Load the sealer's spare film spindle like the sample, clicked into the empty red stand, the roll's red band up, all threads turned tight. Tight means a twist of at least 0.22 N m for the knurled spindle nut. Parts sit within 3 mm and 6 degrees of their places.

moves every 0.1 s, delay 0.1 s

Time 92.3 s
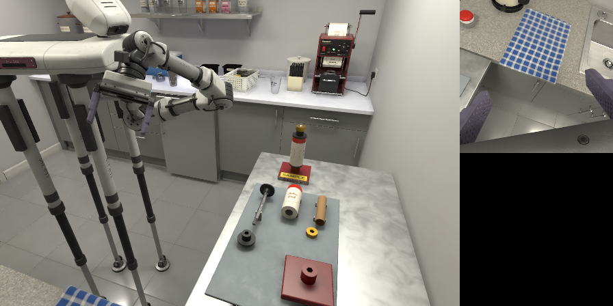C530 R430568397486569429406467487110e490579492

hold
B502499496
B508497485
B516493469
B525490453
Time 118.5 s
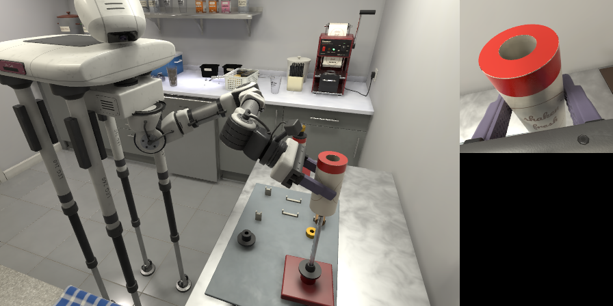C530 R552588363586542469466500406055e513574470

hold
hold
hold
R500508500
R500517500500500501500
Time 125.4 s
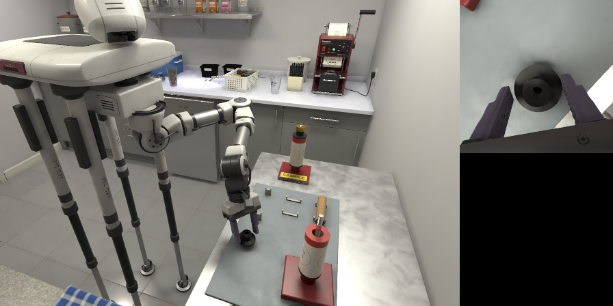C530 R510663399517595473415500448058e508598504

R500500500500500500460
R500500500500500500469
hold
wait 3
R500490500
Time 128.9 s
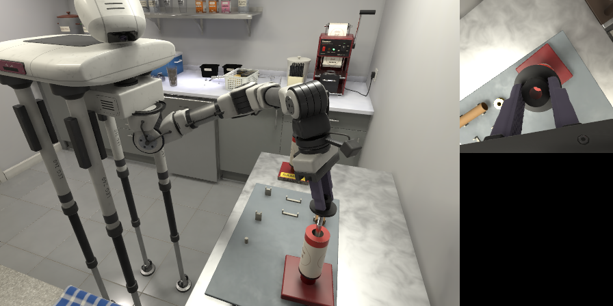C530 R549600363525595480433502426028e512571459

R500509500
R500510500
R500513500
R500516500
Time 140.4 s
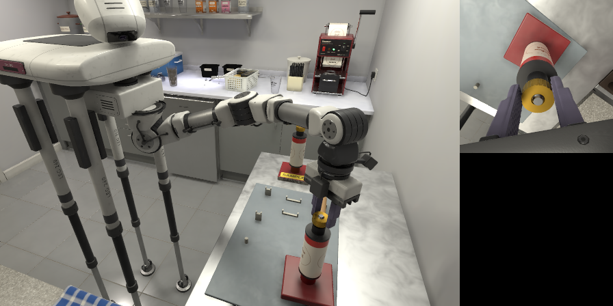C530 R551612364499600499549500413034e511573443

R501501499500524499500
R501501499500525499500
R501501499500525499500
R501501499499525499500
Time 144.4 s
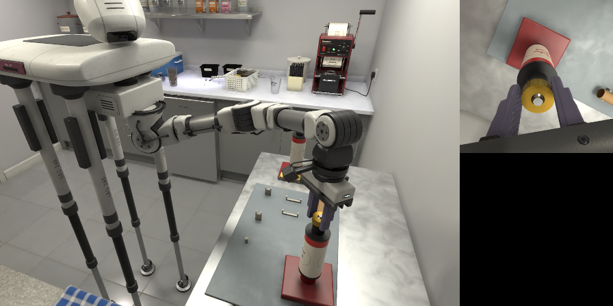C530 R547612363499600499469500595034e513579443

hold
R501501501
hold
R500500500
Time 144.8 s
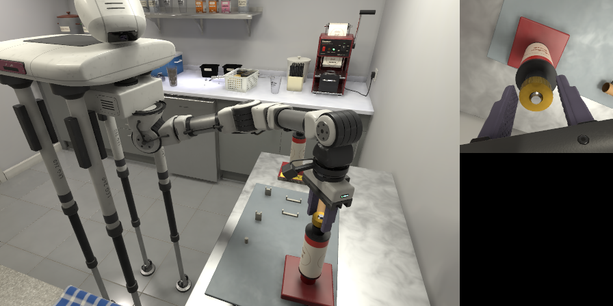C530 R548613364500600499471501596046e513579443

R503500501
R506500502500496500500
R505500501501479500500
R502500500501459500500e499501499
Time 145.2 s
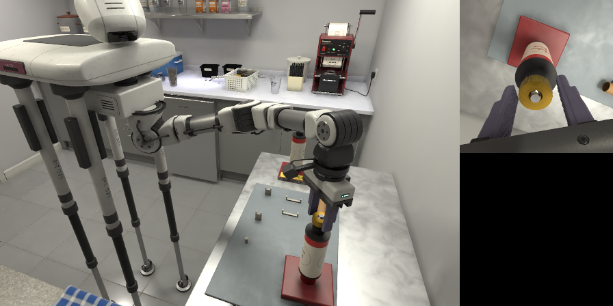C530 R549613364500600499470501595046e513579443

R500500500500448501500
R500500500500445501500
R501500500500445501500
R500500499501445500500
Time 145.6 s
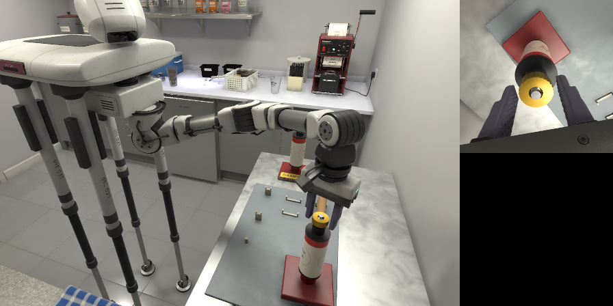C530 R549613364499600499419500559046e513579443

R499500500501445500500
R499499500500444500500
R500500500500444501500
R500500500500444501500
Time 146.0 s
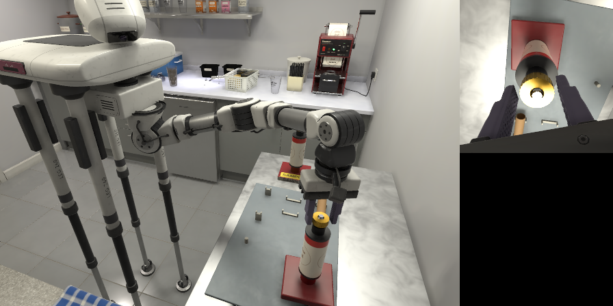C530 R549613364500600500401500487046e512578443

R500500500500445501500
R500500500501445500500
R500500500501445500500
R500500500500445501500
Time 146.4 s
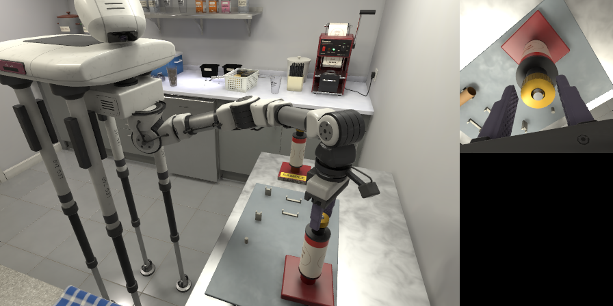C530 R549613364500600499437499422046e512576443

R500500500500445501500
R500500500500444501500
R500500500501444500500
R500500500501445500500
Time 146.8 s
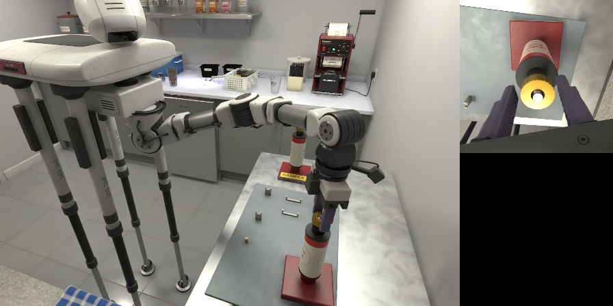C530 R549613364499600499508499400046e511574443

R500499500500445501500e499497501
R500500500500445501500
R501500500500444501500
R500500500501448500500
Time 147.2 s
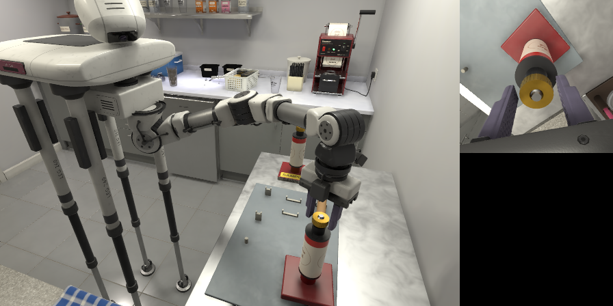C530 R549612364499600499575500434046e511573444

R500499500500466500500
R500500500500486500500
hold
R500501500500500500482
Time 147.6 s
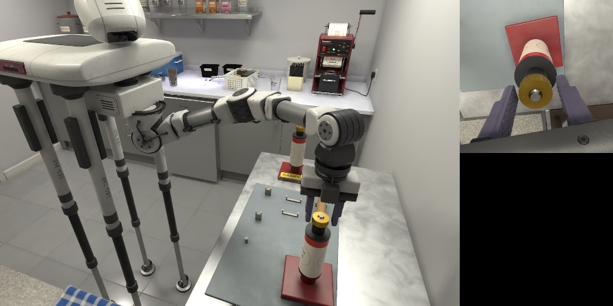C530 R549612364500600499597500477046e510571444

hold
hold
hold
hold
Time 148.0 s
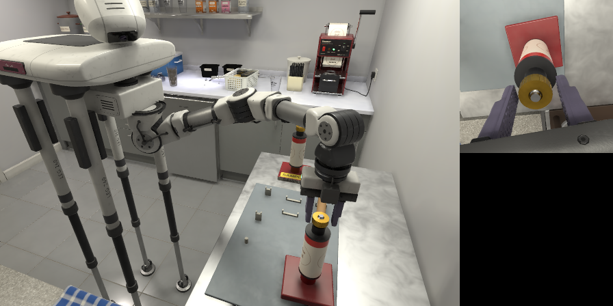C530 R549613364500600499597500477039e510571444

hold
hold
R501500500500500500493
R501500500500500500504
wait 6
R501500500500521500500
R501500500500543500500
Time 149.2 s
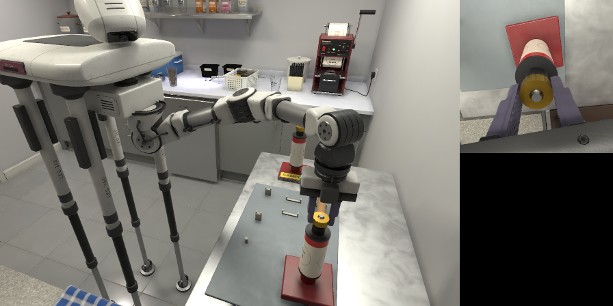C530 R549613364500600499597500476034e510571444

R501500500500556499500
R501500500500557499500
R501500500499557499500
R500500500499557499500
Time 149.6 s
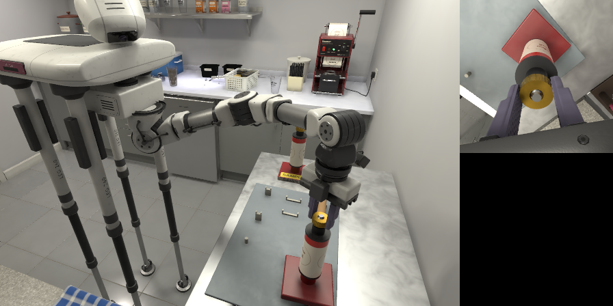C530 R549613364499600500555500416034e511573443

R500500500499557499500
R500500500499557499500
R500500501499557499500
R500500501498557499500
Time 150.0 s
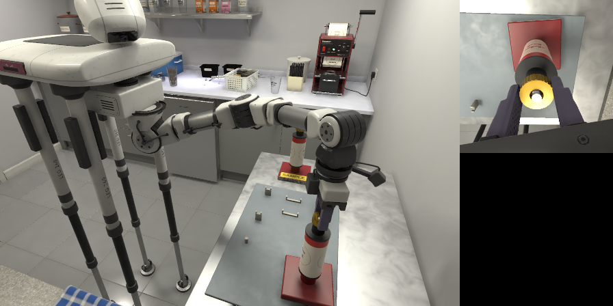C530 R549613364499600500480500402034e511575443

R500500501498557499500
R500500501499557500500
R500500501499557500500
R500500502499557500500
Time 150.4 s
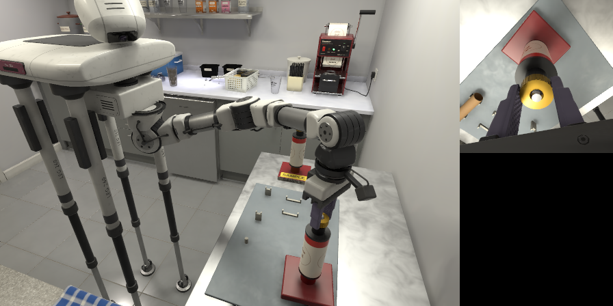C530 R549613363500600500417500445034e512577443

R501500502499557500500
R501500502499557500500
R501500502499557500500
R501500502499557500500
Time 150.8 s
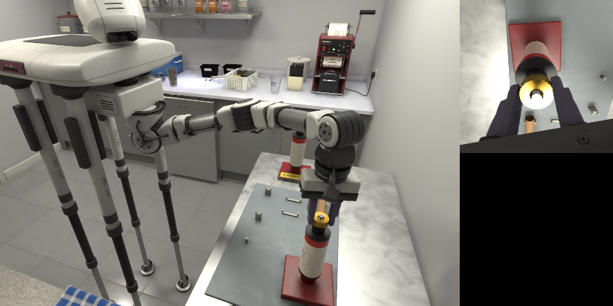C530 R549613363500600500402500520034e512578443

R501500502499556499500
R502500502500556499500
R502500502500557499500
R502500502499557499500
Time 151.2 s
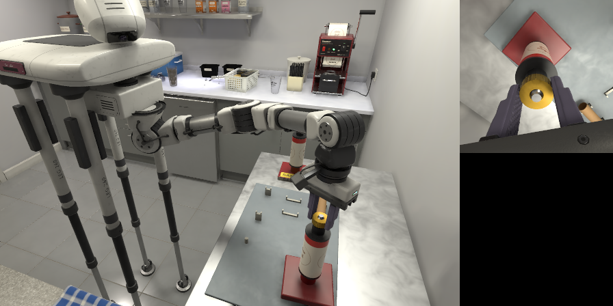C530 R549613363499600500444500583034e513579442

R502500501499557499500
R502500501499557499500e499497503
R502500501498557499500
R502500501498556499500
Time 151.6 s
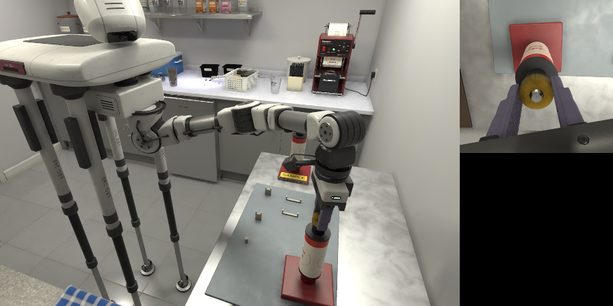C530 R549613364499600500519500598034e513580442

R502500501498556499500
R502500501498553499512
R502500501498536499500
hold
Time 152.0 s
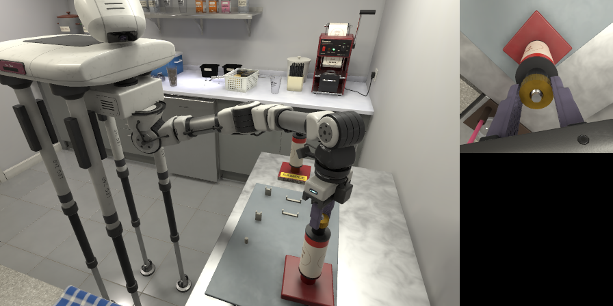C530 R549613364500600500580500560034e513580442

R501500500
R500500499500496500500
R499500499500477500500
R499500500500456500500
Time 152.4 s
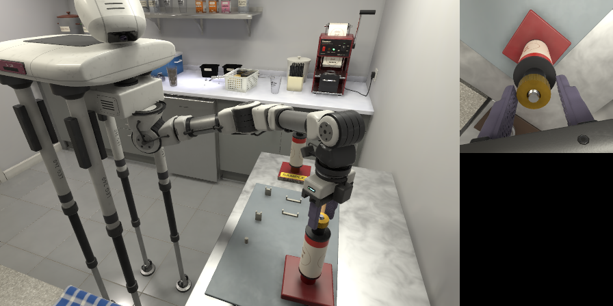C530 R549613364500600500581500558046e513580443

R500500500500443501500
R501500500500440501500
R500500499500440501500
R500499500501440501500
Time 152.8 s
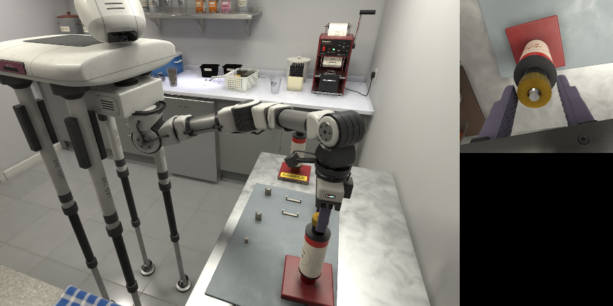C530 R549613364500600499518501598046e513579443

R500499500501440501500
R500500500501440500500
R499501500500441500500
R500500500500441501500
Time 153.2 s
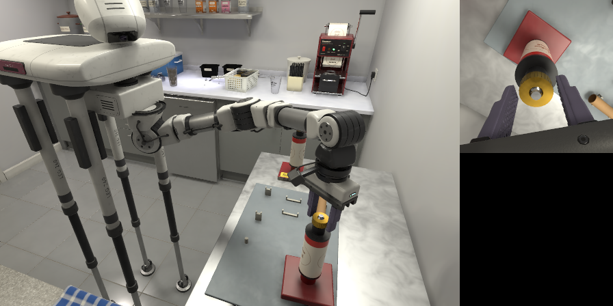C530 R549613364500600500440500580046e512577443

R500500500500440501500
R500499500500440501500
R500500500500440500500
R501500500501440500500
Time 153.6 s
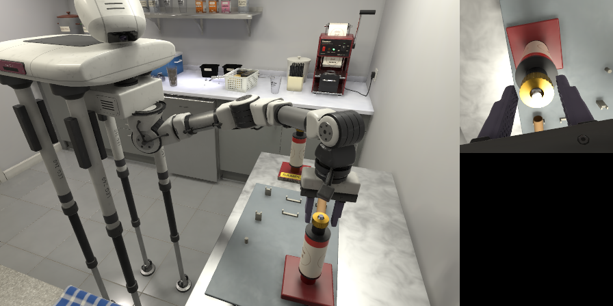C530 R549613364500600499400500501046e512575444

R500500500501440501500
R500500500500440501500
R500500500500440501500
R500500500500441501500
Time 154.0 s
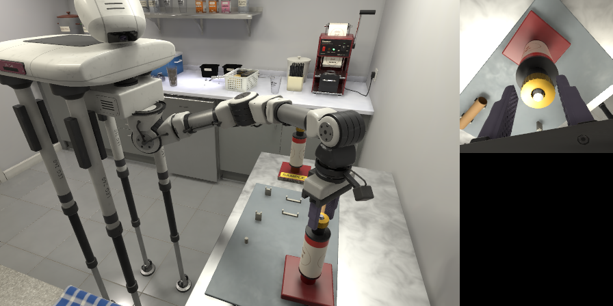C530 R549613364500600499424499435046e511574444

R500500500501441501500
R500500500501440500500
R500499500501440500500
R500499500500440500500
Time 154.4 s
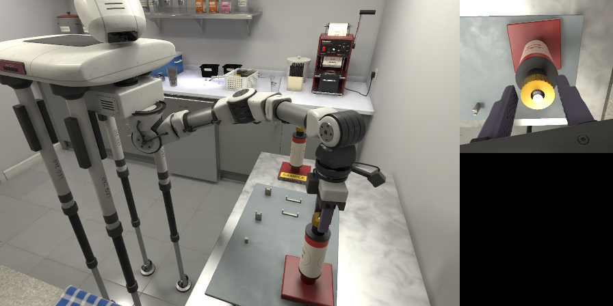C530 R549613364500600499496499400046e510571444

R500500500500440501500
R500500500500440501500
R500500500500440501500
R499500500501440501500
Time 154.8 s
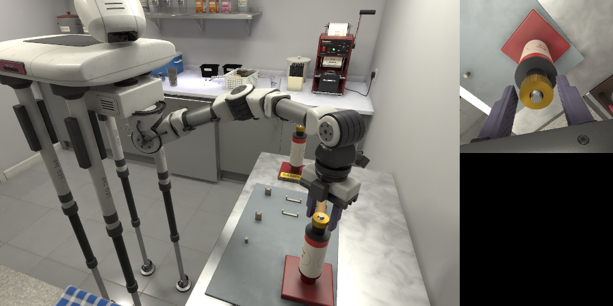C530 R549613364500600499571500429046e509569444

R500500500501440501500
R500500499500444501500
R500500499500464500500
R500500500500485500500
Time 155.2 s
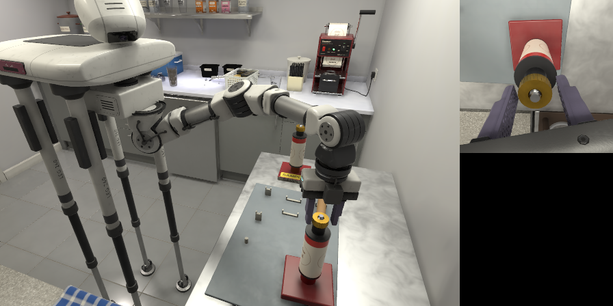C530 R549613364499600499600501500046e508566444

hold
R500500500500500500482
hold
hold
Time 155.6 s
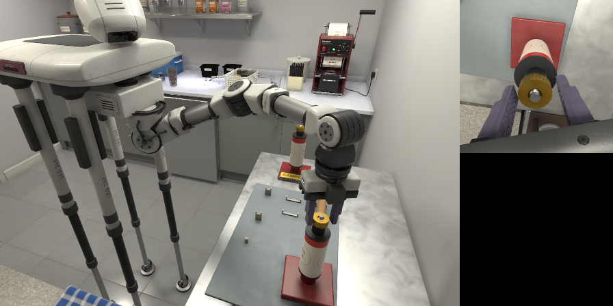C530 R549613364500600499600500506046e507565444

hold
hold
hold
R501500500500500500493
R501500500500500500504
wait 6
R501500500500522500500
R501500500500545499500
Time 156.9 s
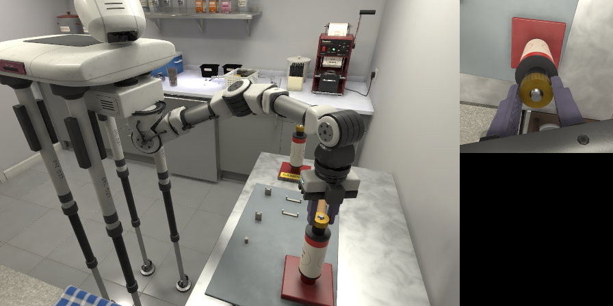C530 R549613364500600499600500506034e507565444

R501500500500559499500
R501500500499560499500
R501500500499560499500
R501500500499560499500
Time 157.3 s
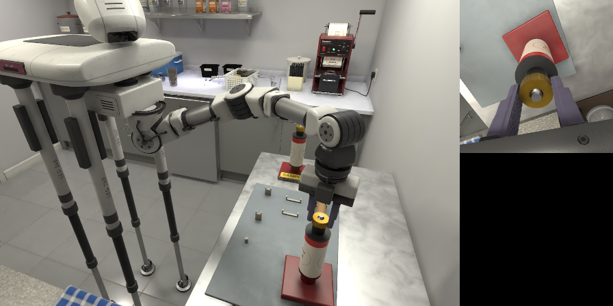C530 R549613364499600500581500441034e509568443

R501500500499559499500
R501500500499559499500
R501500500498559499500
R501500501498560499500
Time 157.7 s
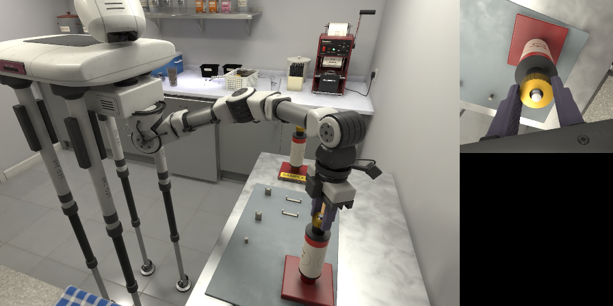C530 R549613364499600500512501401034e510571443

R501500501498560499500
R501500501498560499500
R501500501499559500500
R501500501499559500500
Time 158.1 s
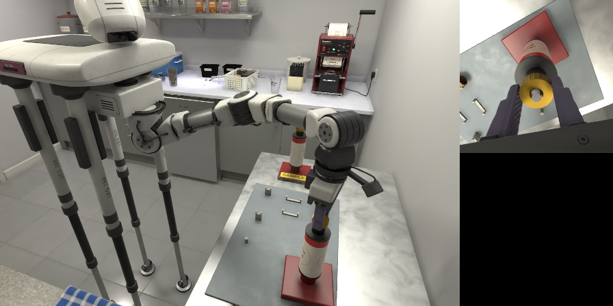C530 R549613364500600500435500424034e511573443

R501500501499559500500
R501500501499560500500
R501500501499559500500
R501500501499559500500
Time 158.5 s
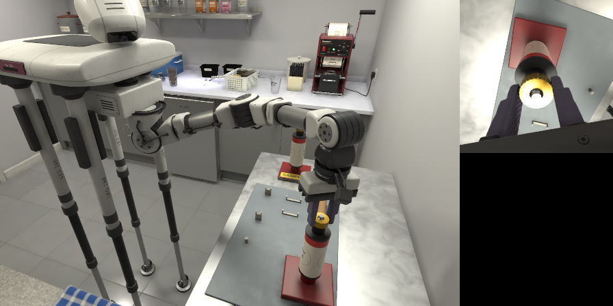C530 R549613364500600500400500495034e511575443

R501500501499559499500
R501500501499560499500
R501500501499560499500
R501500501499559499500
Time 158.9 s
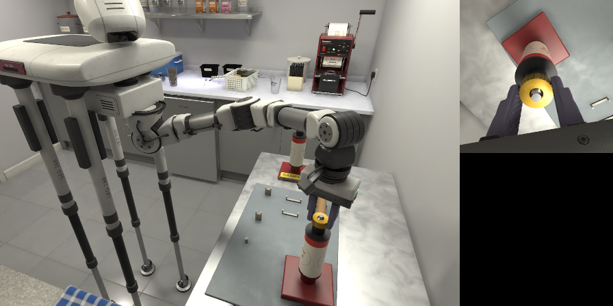C530 R549613364499600500428500569034e512577443

R501500501499559499500
R501500501499560499500
R501501501499560499500
R501501501498559499500
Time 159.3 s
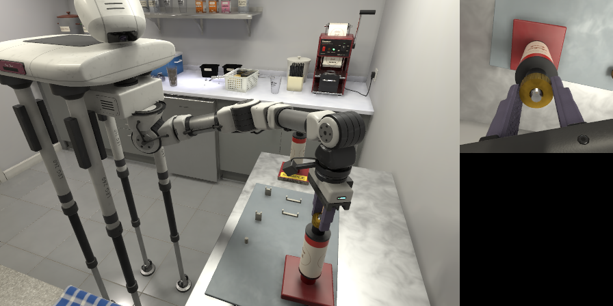C530 R549613364499600500501500600034e512579442

R501501501498559499500
R501500501499556500512
R501500501499537500500
R501500501499516500500
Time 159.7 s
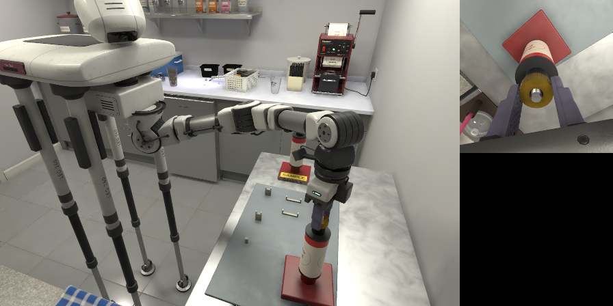C530 R549613364500600500573500569034e513580442

hold
hold
hold
R500501499500496500500
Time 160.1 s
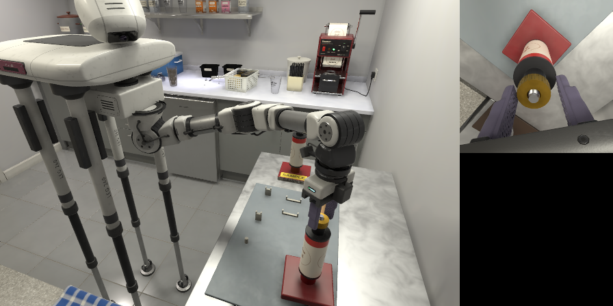C530 R549613364500600499582501558046e513580443

R500500500500477500500
R500500500500456501500
R500500500500443501500
R500500500501440501500
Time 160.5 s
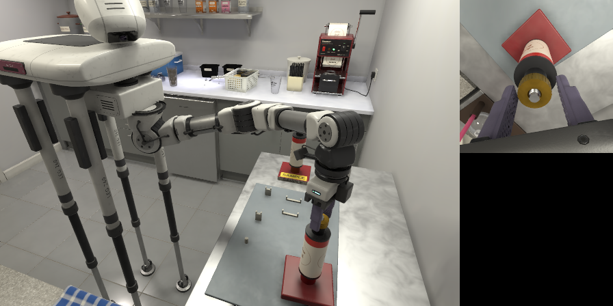C530 R549613364500600499562501579046e513580443

R500500500501440501500
R500499500501440501500
R500500500500440500500
R500500500500440500500
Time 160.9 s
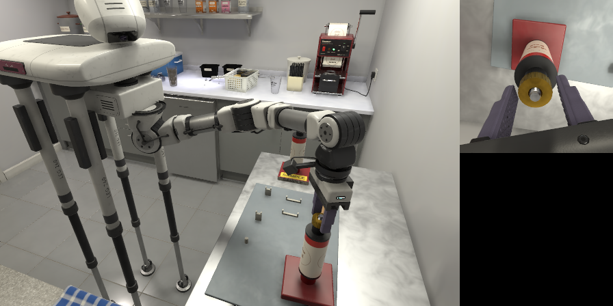C530 R549613364499600499484500599046e512578443

R500500500500440501500
R500500500501440501500
R500500500501440501500
R499500500500441500500
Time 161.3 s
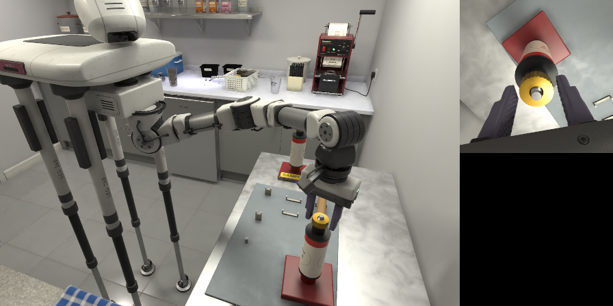C530 R549613364500600499417500555046e512577443

R500500500500441500500
R500500500500440501500
R500499500500440501500
R500500500501440501500
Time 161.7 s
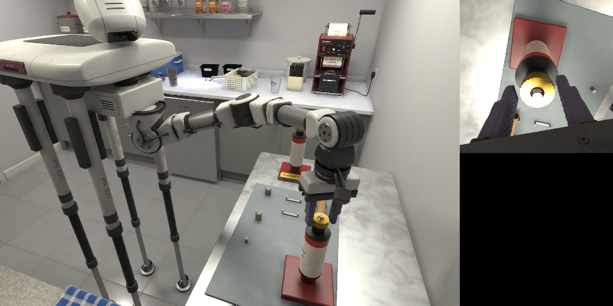C530 R549613364500600499403500477046e511575444

R500500500501440501500
R500500500500440501500
R500500500500440500500
R500499500501440500500
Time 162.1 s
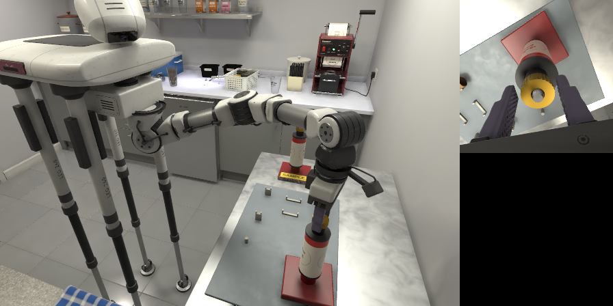C530 R549613364499600499451499413046e511572444

R500500500501440501500
R500500499500441501500
R500500500500441500500
R500499500500440500500
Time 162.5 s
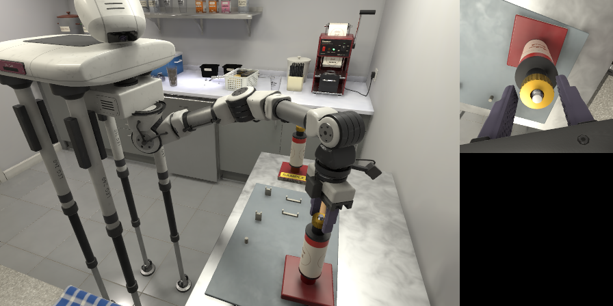C530 R549613364499600499531499405046e509570444

R500500500501440501500
R500500500500440501500
R500500500500440501500
R500500500500444501500
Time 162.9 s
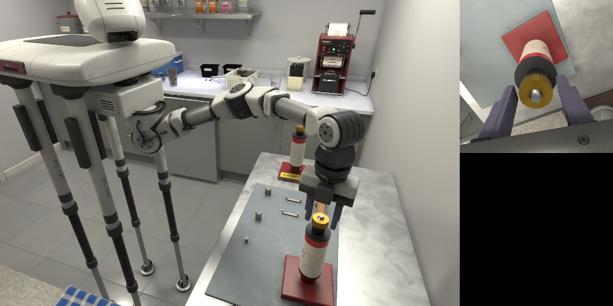C530 R549613364500600499591500458046e508567444

R500500500500463501500
hold
R500500500
R500500500501500500482
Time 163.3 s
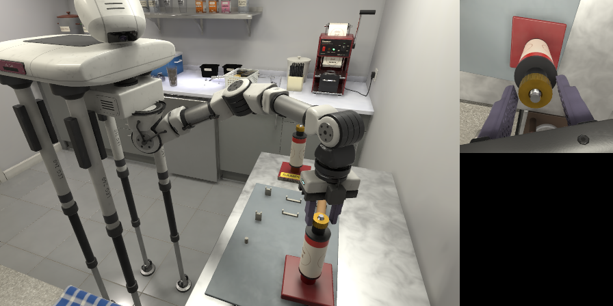C530 R549613364500600499600500510046e507565444

hold
R500500500500500500500
R500500500
hold
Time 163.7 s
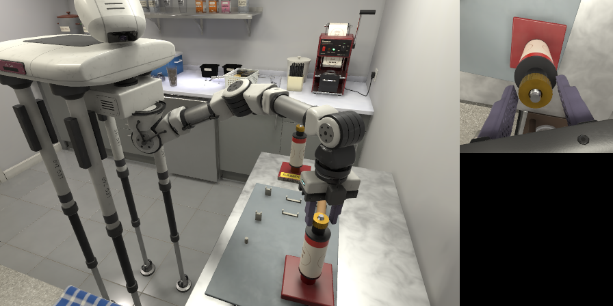C530 R549613364500600499599500510046e507565443

hold
hold
hold
hold
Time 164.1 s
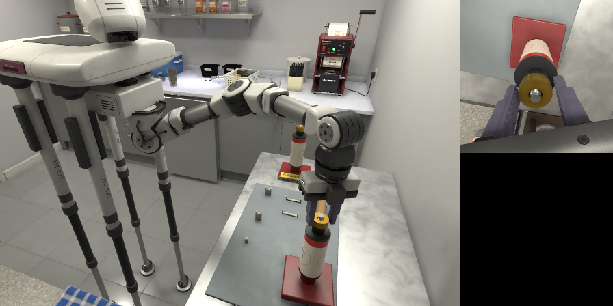C530 R549613364499600499600501510035e507565444

hold
R501500500500500500493
R501500500500500500504
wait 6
R501500500500523499500
R501500500500546499500
R501500500500559499500
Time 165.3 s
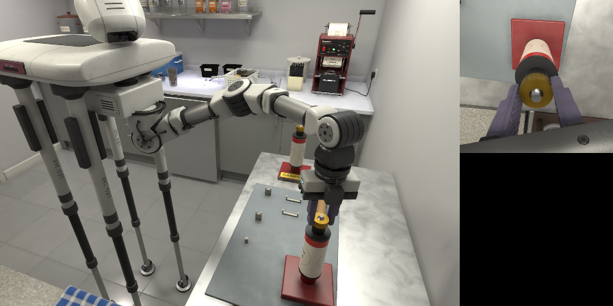C530 R549613364499600499600500491034e507565444

R501500500499559499500
R501500500499560499500
R501500500499560499500
R501500500499560499500
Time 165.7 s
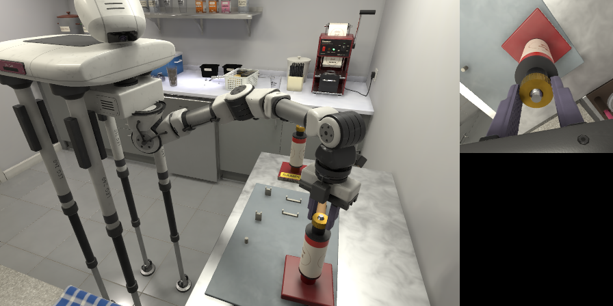C530 R549613364499600500561501421034e509568443

R501500500498560499500
R501500500498560499500
R501500500498560499500
R501500501498560499500
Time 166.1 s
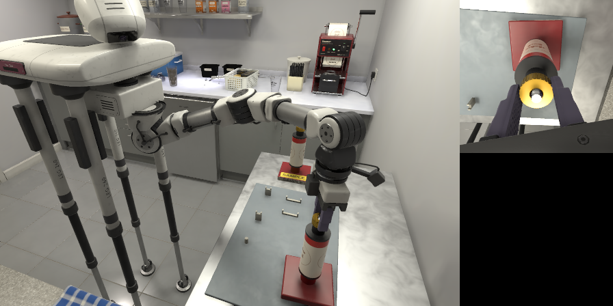C530 R549613364499600500484500401034e510571443

R501500501498560499500
R501500501498560500500
R501500501499560500500
R501500501499559500500
